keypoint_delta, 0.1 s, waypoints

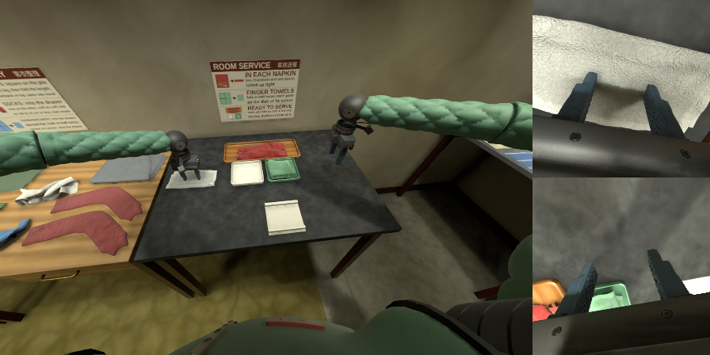R 290 478 578, 0 100 0, 11 0 -99, 59. L -359 620 591, 0 100 0, -100 0 -6, 55. Base. Head -7 46. Camera 1440, 0 72 69, 100 0 0

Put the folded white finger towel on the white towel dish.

R501500499500499502500501502 L500502500 E500500
